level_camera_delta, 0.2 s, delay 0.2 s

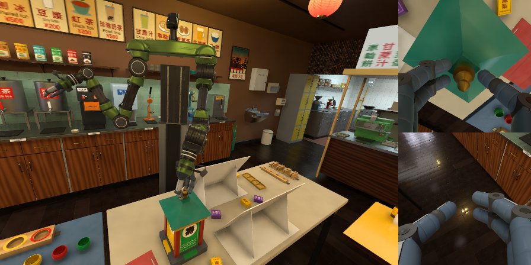R -863 151 981, -82 56 -9, -11 0 99, 20, tips 0 -19 146, 12 18 146, -12 18 146. L -28 445 561, 0 100 1, -43 1 -90, 33, tips 0 25 145, 12 -24 146, -12 -25 147. Base. Camera 722, 2 31 95, 100 -7 0

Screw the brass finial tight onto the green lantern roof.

R500500500500500500499t500500500i500500500m500500500 L499500499499487500493t500497500i500504500m500504500 B500500500
